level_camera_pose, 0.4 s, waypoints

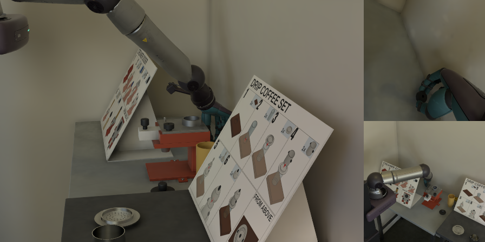R 95 520 1598, 5 100 -5, 65 1 76, 19, tips 16 29 124, 24 63 125, 7 63 125, -10 40 62, -21 40 56. Base. Camera 509, 0 28 96, 100 1 0
R524630650505600495565501576019t500500500i500500500m500500500r500500500l500500500 B500500500

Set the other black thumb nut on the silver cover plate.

R515608636490599491531512594004t502530488i498486495m499483493r500500496l500500497
